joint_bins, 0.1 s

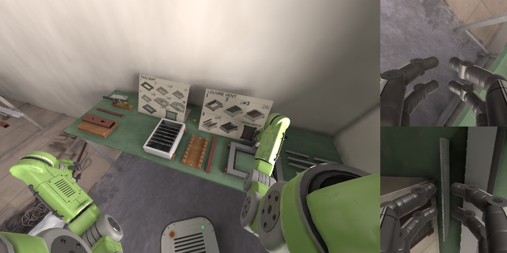R joints 40 12 27 73 138 126 -55, 483 -524 53, 18 -10 -98, -86 47 -20, 18, tips 19 -17 147, 18 17 146, -18 17 146, -18 -17 146. L joints 41 -16 59 80 138 123 -75, 439 501 130, 30 25 -92, 94 10 34, 13, tips 18 14 147, 18 -14 147, -18 -14 146, -18 15 146. Torso joints 753. Base. Camera 109 -14 746, 64 -12 -76, -18 -98 0

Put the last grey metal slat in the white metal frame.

128 128 127 128 129 126 129 17 128 129 128 128 127 128 128 127 128 128 129 128 128 128 128 128 128 128 128 24 128 128 128 128 128 128 128 128 128 128 128 128 128 128 128 128
